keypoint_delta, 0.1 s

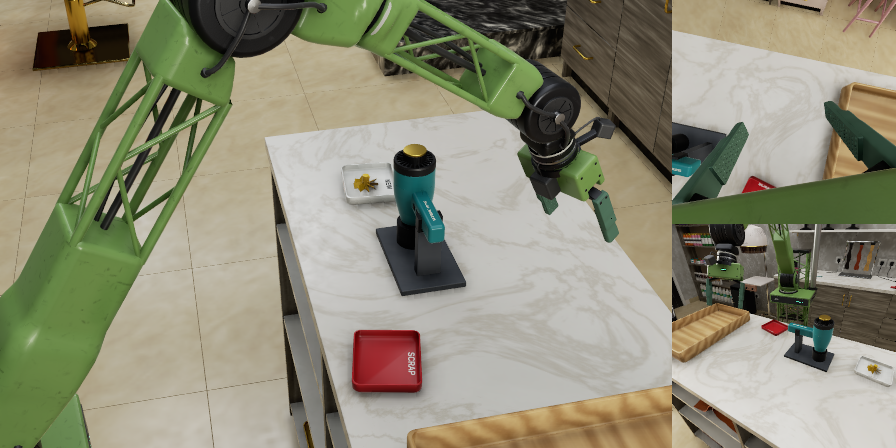R 341 798 1147, 38 91 18, 60 -10 -80, 104. Base. Camera 1057, -2 57 82, 100 3 0

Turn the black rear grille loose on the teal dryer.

R499500500501499500501499500 B499494563
